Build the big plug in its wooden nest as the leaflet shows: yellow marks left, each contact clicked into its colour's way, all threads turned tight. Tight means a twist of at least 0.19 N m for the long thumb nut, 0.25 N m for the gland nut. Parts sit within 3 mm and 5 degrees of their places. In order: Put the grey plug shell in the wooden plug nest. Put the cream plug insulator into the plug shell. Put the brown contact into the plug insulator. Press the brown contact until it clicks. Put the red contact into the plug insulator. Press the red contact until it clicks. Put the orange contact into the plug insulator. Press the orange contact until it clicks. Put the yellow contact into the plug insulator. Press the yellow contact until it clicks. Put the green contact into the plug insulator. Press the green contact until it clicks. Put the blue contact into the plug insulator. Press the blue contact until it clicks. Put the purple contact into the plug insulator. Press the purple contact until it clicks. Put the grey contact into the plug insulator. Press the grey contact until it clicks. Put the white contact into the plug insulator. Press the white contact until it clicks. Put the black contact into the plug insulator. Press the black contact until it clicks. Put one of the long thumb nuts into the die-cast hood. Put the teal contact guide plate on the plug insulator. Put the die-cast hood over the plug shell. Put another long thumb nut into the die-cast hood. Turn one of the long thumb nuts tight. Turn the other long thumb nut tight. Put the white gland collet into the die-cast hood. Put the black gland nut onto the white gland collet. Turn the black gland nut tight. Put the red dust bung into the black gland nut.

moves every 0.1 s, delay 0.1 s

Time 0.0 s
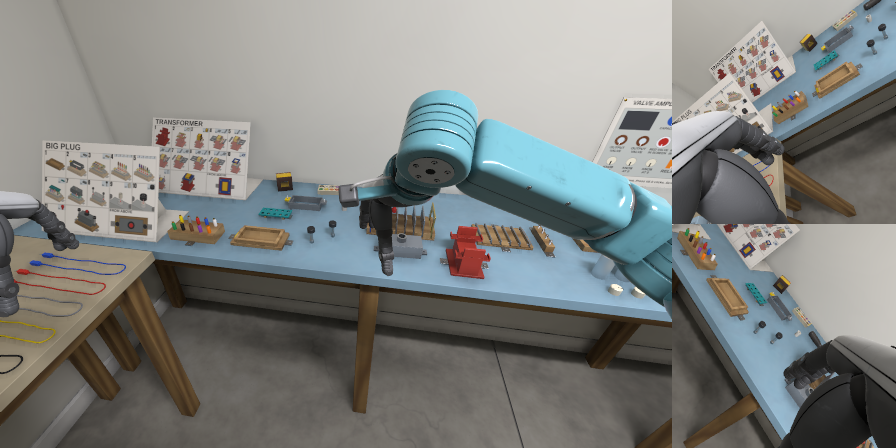C533 R517572343500600500483500599096t515488623i521606624m504606625e589548305 L408564319500600500516500401096t515512623i521394624m504394625e373554246 E490534

hold
R503501499500499500500 L500503498500501500500
R507503497500498500500 L499507495500503500500
R515508494500496500500 L498515489500506500500
R523513491500493500500 L498524482500510500500
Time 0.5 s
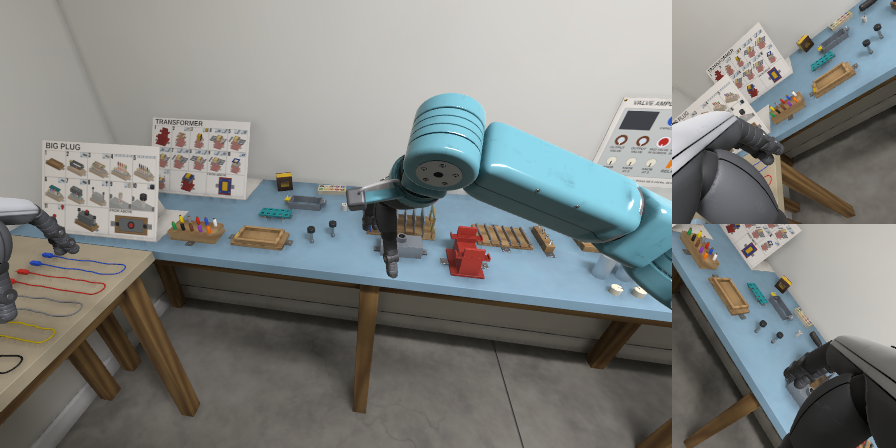C533 R520573341500600500480500598096t515488623i521606624m504606625e593549303 L408568317500600500512500401096t515512623i521394624m504394625e372555242 E490534

R531517487500491500500 L497532476500514500500
R538520484500490500500 L496538472500516500500
R541522484500489500500 L495541471500517500500
R541523484500488500500 L496541470500517499500
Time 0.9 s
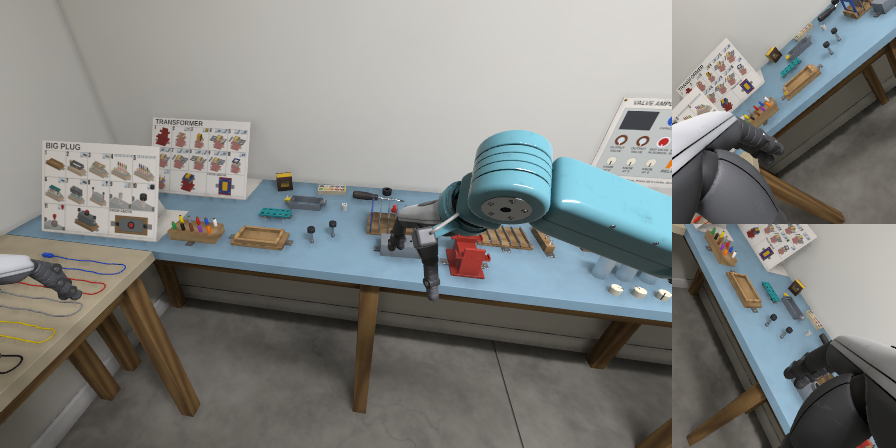C533 R535582335500600500466500594096t515488623i521606624m504606625e611553290 L406583306499600500489500401096t515512623i521394624m504394625e367552221 E490534

R541522484500488500500 L496538472500516499500
R542522483499488500500 L496534476500514500500
R542522484499488500500 L497526482500511500500
R541522484500488500500 L498517488500507499500
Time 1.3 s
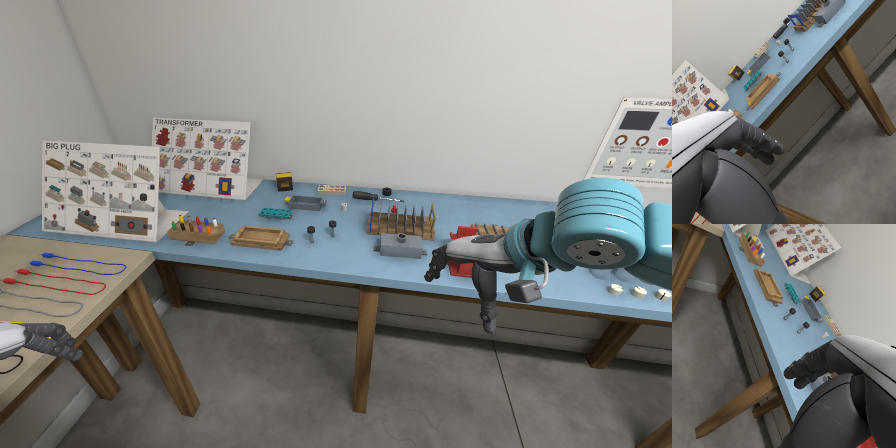C533 R553591328500600500449500586096t515488623i521606624m504606625e627550269 L404598295500600500469500405096t515512623i521394624m504394625e366540208 E490534

R538521485500489500500 L499509494500504500500
R534518487500491500500
R526514491500493500500 L500501500499500500500
R517509494500495499500 L500500500
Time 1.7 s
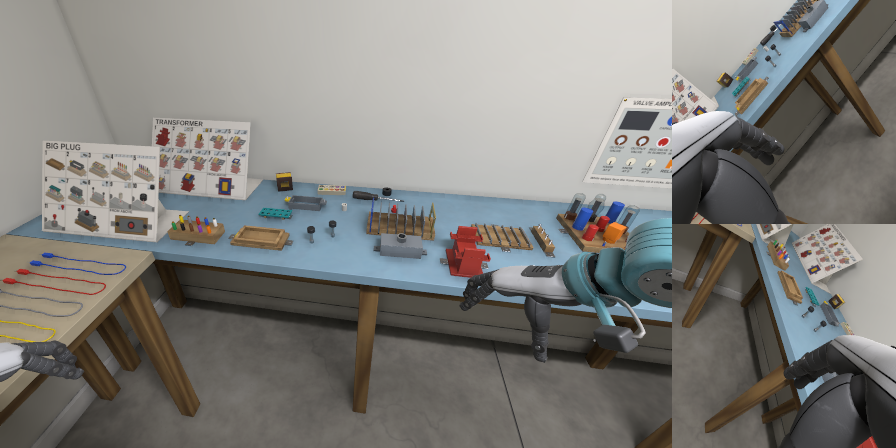C533 R567599323500600501438499578096t515488623i521606624m504606625e634543253 L404600294500600500465500406096t515512623i521394624m504394625e366539207 E490534

R508505497
hold
hold
hold
E510506
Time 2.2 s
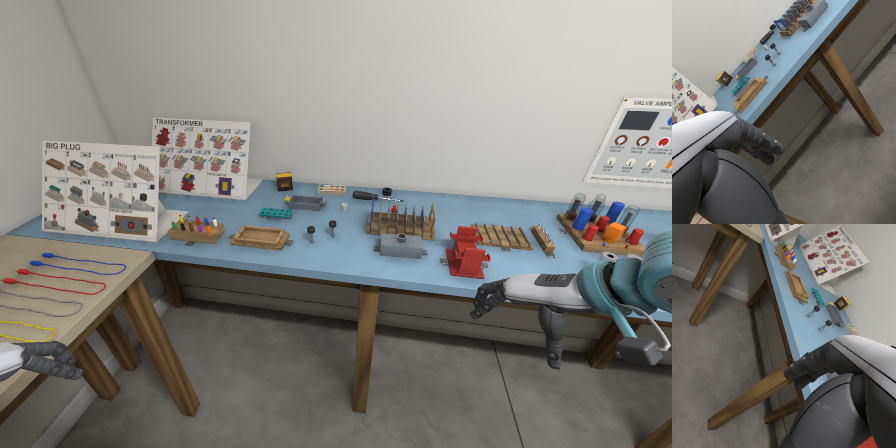C533 R569600322500600500436500577096t515488623i521606624m504606625e634542251 L404600294500600500465500406096t515512623i521394624m504394625e366539207 E490534

E534520
E564537
E583549
E582548
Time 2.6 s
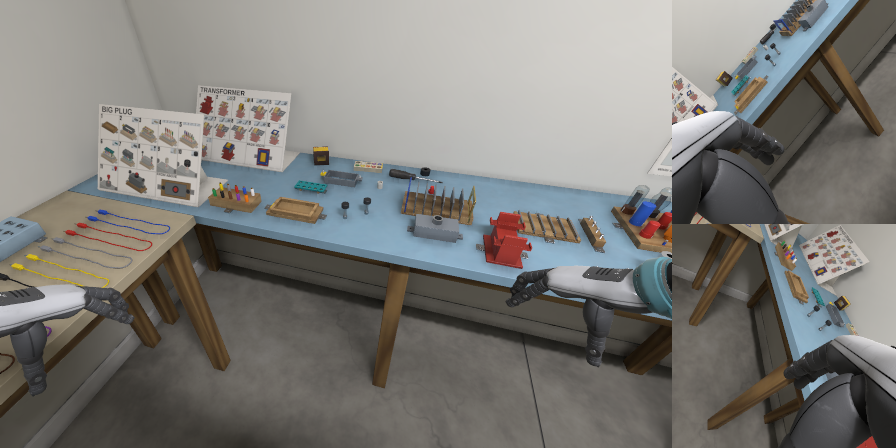C541 R589597306501600500455500589096t515488623i521606624m504606625e637539223 L422597314500600500446500416096t515512623i521394624m504394625e366536237 E503541

E560535
hold
hold
hold
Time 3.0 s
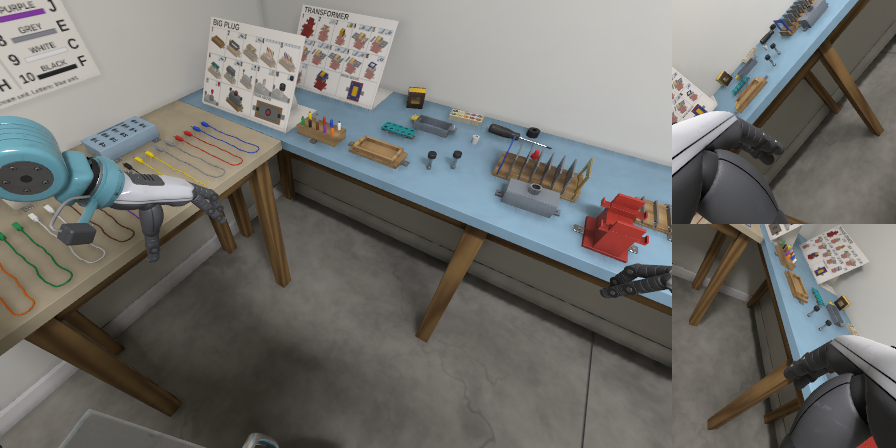C548 R603594288501600500474500596096t515488623i521606624m504606625e633536197 L441594330500600500430500429096t515512623i521394624m504394625e371533266 E515548

hold
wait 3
B503500498
B509499494
B517497489
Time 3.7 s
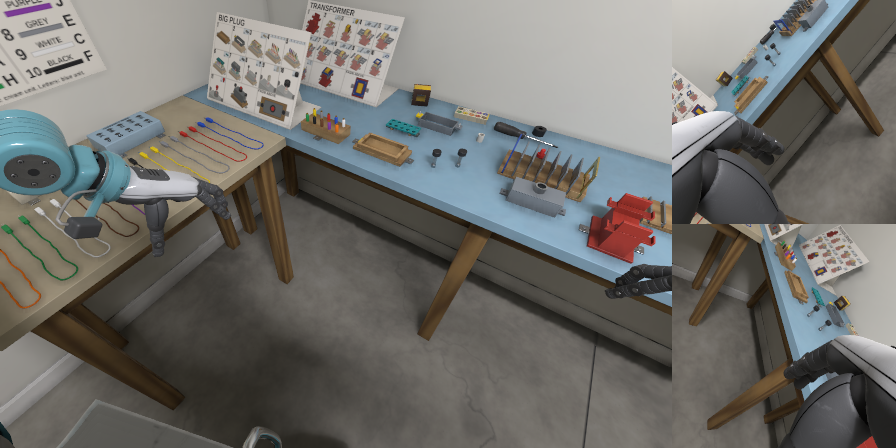C548 R604594288501600500474500597096t515488623i521606624m504606625e634536198 L442594330500600500430500429096t515512623i521394624m504394625e372533268 E515548

B525496483
B533495478
B540494473
B546493469
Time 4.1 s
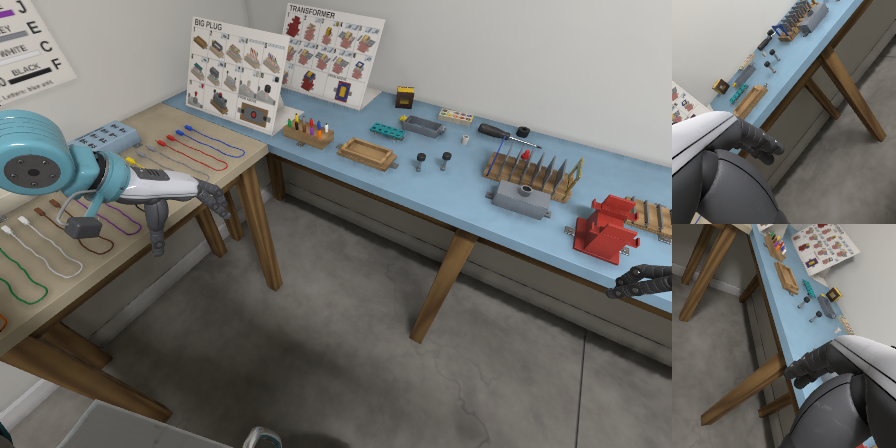C548 R604594288501600500474500597096t515488623i521606624m504606625e634536198 L442594330500600500430500429096t515512623i521394624m504394625e373533271 E515548

B552492465
B557491462
R501500500 B561490459
B563489457
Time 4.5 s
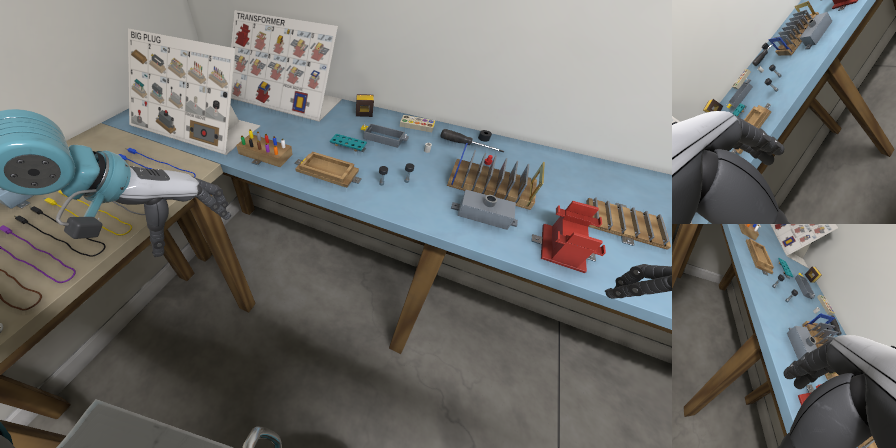C548 R604594288501600500474500597096t515488623i521606624m504606625e634536198 L442594330500600500430500429096t515512623i521394624m504394625e373533272 E515548

B566489455
B567488454
B568488454
B567489455
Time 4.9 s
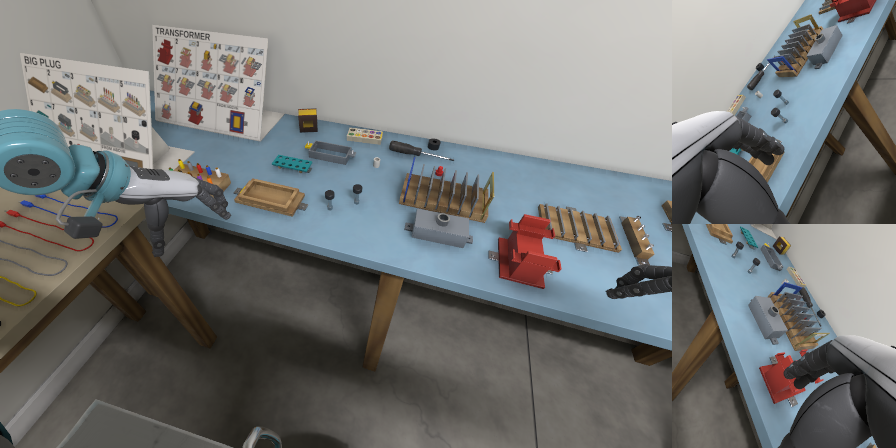C548 R604594287501600500474500597096t515488623i521606624m504606625e635536198 L442594330500600500430500429096t515512623i521394624m504394625e374533273 E515548

B566489456
B563489457
B559490459
B555491462
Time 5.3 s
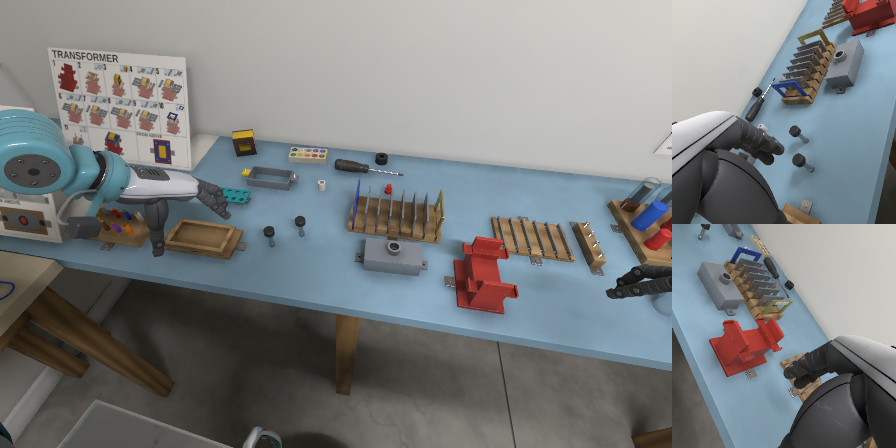C548 R604594287501600500474500597096t515488623i521606624m504606625e634536197 L442594330500600500430499429096t515512623i521394624m504394625e373533271 E515548

B551492466
B545493470
B538494475
B531495479
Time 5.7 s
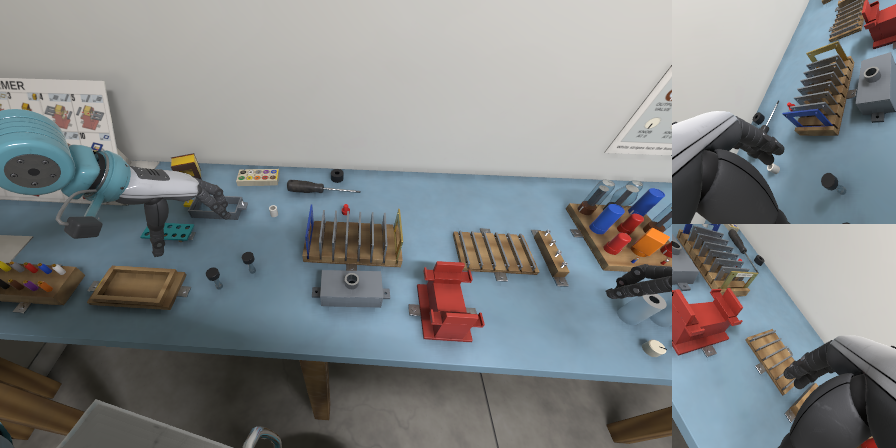C548 R604594287500600500474500597096t515488623i521606624m504606625e634536197 L442594330500600499430499429096t515512623i521394624m504394625e372533269 E515548

B524497484
B516498489
B507499495
hold
